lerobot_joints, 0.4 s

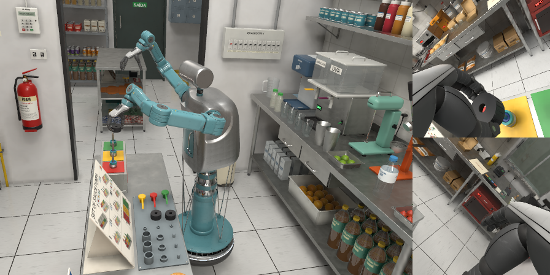R joints 148 70 -81 95 -84 110 -154, 403 -408 487, 0 0 -100, 100 0 0, 96, tips 15 -12 123, 21 106 124, 4 106 125. L joints 113 6 -87 84 66 -100 93, 553 -5 268, -1 0 -100, -94 -33 1, 41, tips 16 -19 124, 24 -75 126, 6 -75 125. Torso joints 265. Base. Camera 731 1739 1039, -34 -84 -42, -94 34 8
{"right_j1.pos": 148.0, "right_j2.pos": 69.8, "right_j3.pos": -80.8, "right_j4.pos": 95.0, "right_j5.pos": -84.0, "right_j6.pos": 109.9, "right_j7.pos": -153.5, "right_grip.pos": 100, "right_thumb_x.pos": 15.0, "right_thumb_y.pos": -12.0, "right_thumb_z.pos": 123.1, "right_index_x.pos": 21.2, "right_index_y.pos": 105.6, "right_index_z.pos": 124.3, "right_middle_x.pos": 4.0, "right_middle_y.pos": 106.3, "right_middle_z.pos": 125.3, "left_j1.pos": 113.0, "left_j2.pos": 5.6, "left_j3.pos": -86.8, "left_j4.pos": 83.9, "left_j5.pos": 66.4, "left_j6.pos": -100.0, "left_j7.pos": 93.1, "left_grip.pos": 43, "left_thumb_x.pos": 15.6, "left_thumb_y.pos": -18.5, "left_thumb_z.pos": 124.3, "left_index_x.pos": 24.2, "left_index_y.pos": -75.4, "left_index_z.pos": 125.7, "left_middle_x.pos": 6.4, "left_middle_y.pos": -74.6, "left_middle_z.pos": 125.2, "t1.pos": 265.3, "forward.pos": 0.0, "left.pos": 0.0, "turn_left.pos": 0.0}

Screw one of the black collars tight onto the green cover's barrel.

{"right_j1.pos": 148.0, "right_j2.pos": 69.8, "right_j3.pos": -80.8, "right_j4.pos": 95.0, "right_j5.pos": -83.9, "right_j6.pos": 109.9, "right_j7.pos": -153.5, "right_grip.pos": 100, "right_thumb_x.pos": 15.0, "right_thumb_y.pos": -12.0, "right_thumb_z.pos": 123.1, "right_index_x.pos": 21.2, "right_index_y.pos": 105.6, "right_index_z.pos": 124.3, "right_middle_x.pos": 4.0, "right_middle_y.pos": 106.3, "right_middle_z.pos": 125.3, "left_j1.pos": 113.6, "left_j2.pos": -10.4, "left_j3.pos": -87.2, "left_j4.pos": 63.5, "left_j5.pos": 65.5, "left_j6.pos": -94.7, "left_j7.pos": 86.1, "left_grip.pos": 28, "left_thumb_x.pos": 17.4, "left_thumb_y.pos": -42.3, "left_thumb_z.pos": 118.5, "left_index_x.pos": 22.7, "left_index_y.pos": -62.8, "left_index_z.pos": 123.5, "left_middle_x.pos": 6.1, "left_middle_y.pos": -62.9, "left_middle_z.pos": 122.0, "t1.pos": 265.3, "forward.pos": -0.1, "left.pos": 0.1, "turn_left.pos": 0.0}
